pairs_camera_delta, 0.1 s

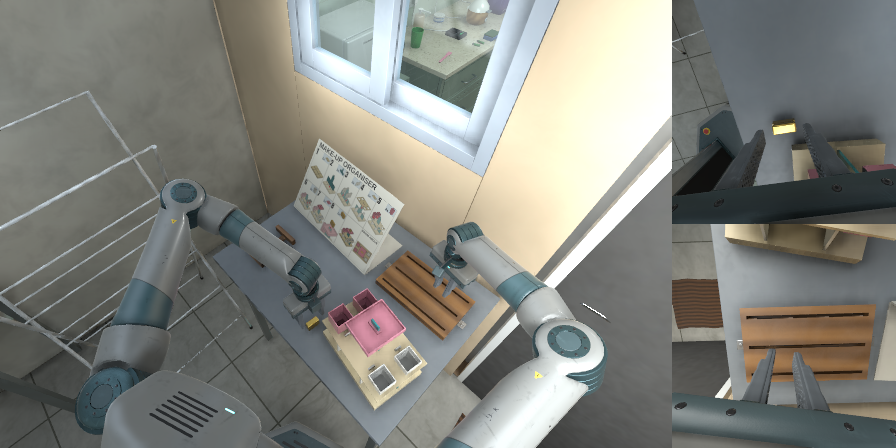R 321 194 1074, 2 61 79, -56 -65 52, 27. L -75 284 1082, 2 62 79, 79 -49 37, 60. Base. Camera 1088, -2 -62 -79

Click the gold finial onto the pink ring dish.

R: position x=+0 y=+0 z=+0 rotation rx=+0.0 ry=+0.0 rz=+0.0 | L: position x=+0 y=+15 z=+20 rotation rx=+0.0 ry=-0.1 rz=+0.0 | base forward=+0 left=+0 turn_left=+0.0
